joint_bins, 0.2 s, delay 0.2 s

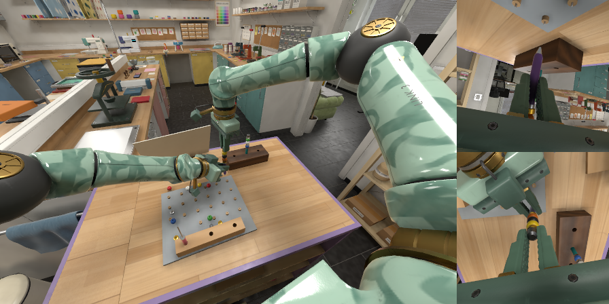R joints 126 31 -128 90 140 -83 157, 523 -204 217, 1 0 -100, 100 4 1, 13. L joints 101 -7 -130 73 -24 -3 136, 522 -201 115, 28 -77 -57, 94 34 0, 10. Torso joints 357. Base. Head -25 41. Camera 136 -36 553, 69 -32 -65, -43 -90 0

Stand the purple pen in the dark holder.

122 132 138 128 124 120 94 64 128 128 128 128 128 128 128 1 128 128 128 128 128 128
